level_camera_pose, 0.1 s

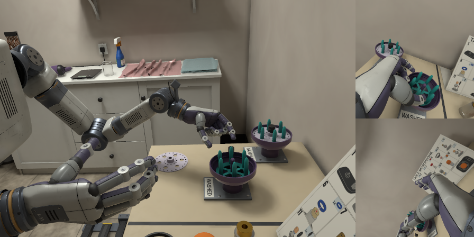R -107 220 360, 54 -15 83, 84 6 -54, 96, tips 15 -12 123, 21 106 124, 4 106 125, -13 107 122, -28 104 102. L 98 396 696, 35 56 -75, -92 4 -39, 43, tips 15 -7 125, 15 -86 125, 6 -43 74, -10 -40 65, -22 -39 59. Camera 543, -3 42 91, 100 7 0
R473555340554485583584506446096t500500500i500500500m500500500r500500500l500500500 L525599424535556425408504461043t500500500i500500500m500500500r500500500l500500500

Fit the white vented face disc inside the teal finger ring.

L518597429528566430405508471042r500500501l500500501
